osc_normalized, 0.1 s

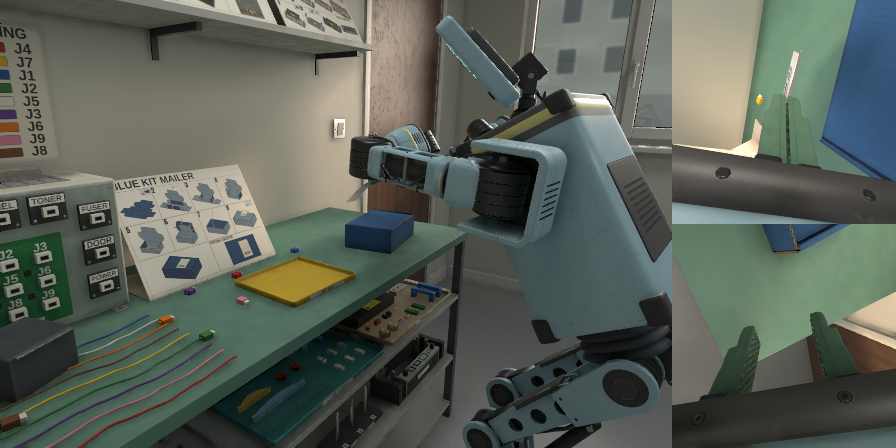R 478 -280 179, 49 8 -87, 86 14 50, 45. L 612 -56 210, 81 11 -57, -56 -8 -82, 0. Base. Camera -274 1070 441, 66 -71 -26, -73 -68 0

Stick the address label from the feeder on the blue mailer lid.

[0.000, 0.000, 0.000, 0.000, 0.000, 0.000, 0.18, 0.000, 0.000, 0.000, 0.000, 0.000, 0.000, 0.99, -0.024, -0.036, -0.026]
